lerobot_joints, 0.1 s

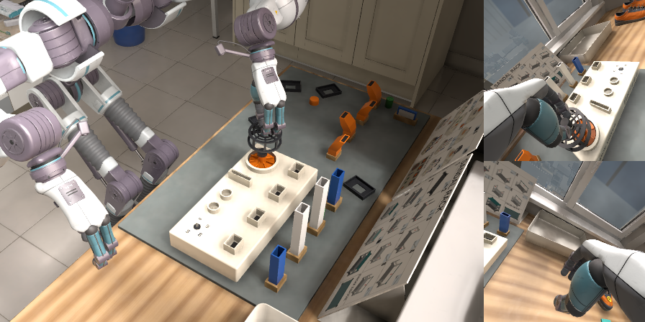R joints 143 92 -88 107 -103 76 -151, 641 -624 236, -1 0 -100, 97 -26 0, 45, tips 22 26 153, 30 90 155, 6 91 155. L joints 141 32 -94 114 73 -66 57, 698 -70 194, 0 0 -100, -86 50 1, 12, tips 21 -42 153, 34 -76 154, 8 -73 154. Torso joints 293. Base. Camera 1241 -1024 1077, -40 62 -68, 83 55 1
{"right_j1.pos": 142.7, "right_j2.pos": 92.2, "right_j3.pos": -88.0, "right_j4.pos": 107.0, "right_j5.pos": -103.3, "right_j6.pos": 76.5, "right_j7.pos": -150.5, "right_grip.pos": 37, "right_thumb_x.pos": 21.6, "right_thumb_y.pos": 25.5, "right_thumb_z.pos": 152.8, "right_index_x.pos": 29.6, "right_index_y.pos": 90.4, "right_index_z.pos": 154.5, "right_middle_x.pos": 6.1, "right_middle_y.pos": 90.5, "right_middle_z.pos": 154.8, "left_j1.pos": 141.0, "left_j2.pos": 32.3, "left_j3.pos": -94.2, "left_j4.pos": 113.9, "left_j5.pos": 73.3, "left_j6.pos": -66.4, "left_j7.pos": 57.5, "left_grip.pos": 10, "left_thumb_x.pos": 21.4, "left_thumb_y.pos": -42.3, "left_thumb_z.pos": 152.8, "left_index_x.pos": 33.8, "left_index_y.pos": -76.0, "left_index_z.pos": 154.3, "left_middle_x.pos": 8.4, "left_middle_y.pos": -73.1, "left_middle_z.pos": 153.9, "t1.pos": 292.8, "forward.pos": 0.0, "left.pos": 0.0, "turn_left.pos": 0.0}

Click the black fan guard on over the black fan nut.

{"right_j1.pos": 142.7, "right_j2.pos": 92.2, "right_j3.pos": -88.0, "right_j4.pos": 107.0, "right_j5.pos": -103.3, "right_j6.pos": 76.5, "right_j7.pos": -150.4, "right_grip.pos": 37, "right_thumb_x.pos": 21.4, "right_thumb_y.pos": 25.7, "right_thumb_z.pos": 152.9, "right_index_x.pos": 29.7, "right_index_y.pos": 90.2, "right_index_z.pos": 154.5, "right_middle_x.pos": 6.2, "right_middle_y.pos": 90.5, "right_middle_z.pos": 154.8, "left_j1.pos": 139.9, "left_j2.pos": 31.2, "left_j3.pos": -94.5, "left_j4.pos": 114.0, "left_j5.pos": 71.4, "left_j6.pos": -66.1, "left_j7.pos": 59.1, "left_grip.pos": 0, "left_thumb_x.pos": 24.5, "left_thumb_y.pos": -69.6, "left_thumb_z.pos": 142.7, "left_index_x.pos": 31.1, "left_index_y.pos": -62.1, "left_index_z.pos": 149.4, "left_middle_x.pos": 7.9, "left_middle_y.pos": -60.6, "left_middle_z.pos": 148.1, "t1.pos": 292.9, "forward.pos": 0.0, "left.pos": 0.2, "turn_left.pos": 0.0}
